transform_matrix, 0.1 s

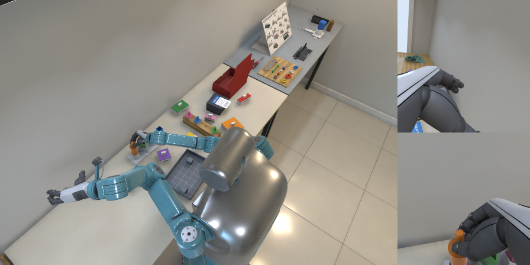R 673 -31 144, 35 53 -77, 85 -53 2, 7, tips 15 37 124, 22 60 125, 4 59 124. L 478 379 544, 84 -14 -53, -17 -99 0, 96, tips 15 12 123, 21 -106 124, 4 -106 125. Base. Camera -112 453 1381, 35 -50 -79, -79 -61 3
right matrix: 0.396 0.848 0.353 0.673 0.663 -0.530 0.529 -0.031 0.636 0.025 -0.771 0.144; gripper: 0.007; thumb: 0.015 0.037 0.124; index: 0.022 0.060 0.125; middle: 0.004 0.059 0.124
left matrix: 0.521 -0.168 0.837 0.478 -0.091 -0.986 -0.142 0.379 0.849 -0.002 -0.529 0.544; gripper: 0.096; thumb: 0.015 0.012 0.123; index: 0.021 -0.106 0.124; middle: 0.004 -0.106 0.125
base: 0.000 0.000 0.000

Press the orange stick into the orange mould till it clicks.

right matrix: 0.395 0.848 0.354 0.673 0.662 -0.530 0.530 -0.030 0.637 0.025 -0.771 0.137; gripper: 0.000; thumb: 0.017 0.049 0.120; index: 0.021 0.050 0.122; middle: 0.004 0.056 0.124
left matrix: 0.521 -0.168 0.837 0.477 -0.091 -0.986 -0.142 0.379 0.849 -0.002 -0.529 0.544
